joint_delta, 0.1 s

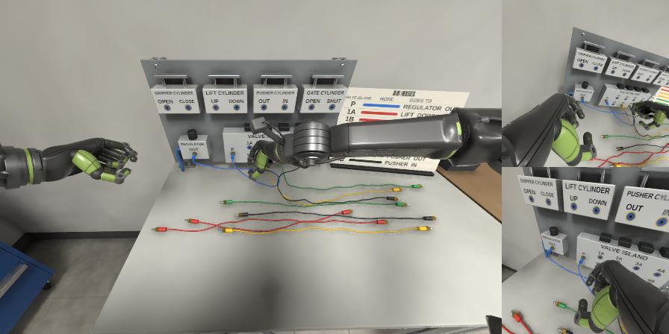R joints 113 36 -110 114 -115 43 -79, 491 2 1003, -2 51 -86, 100 6 2, 15, tips 17 26 106, 17 69 108, 6 43 74, -10 40 66, -22 39 59. L joints 85 95 -69 128 -77 41 -119, 409 252 1087, 14 -78 -61, -99 -17 -1, 15, tips 17 -25 106, 17 -68 108, 7 -43 74, -10 -40 66, -21 -39 60. Torso joints 364. Base. Camera 106 3 1343, 76 -2 -65, -2 -100 0

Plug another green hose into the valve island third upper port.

R500503500501500499499501t500500500i500500500m500500500r500500500l500500500 L500499501502497501503500t500500500i500499500m500500499r500500500l500500500 B499534500
